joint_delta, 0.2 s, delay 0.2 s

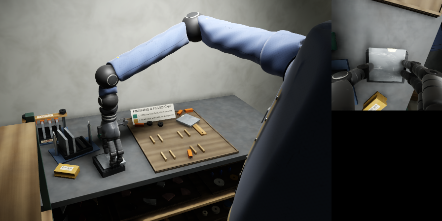R joints 92 32 -113 99 -67 -1 5, 756 -149 908, -1 2 -100, -88 47 2, 71, tips 0 -45 176, 15 48 178, -15 49 179. Torso joints 819. Camera 97 611 1654, 41 -78 -46, -87 -49 5

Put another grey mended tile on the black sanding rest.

R498499500498501500499498t500492501i500504500m500504500
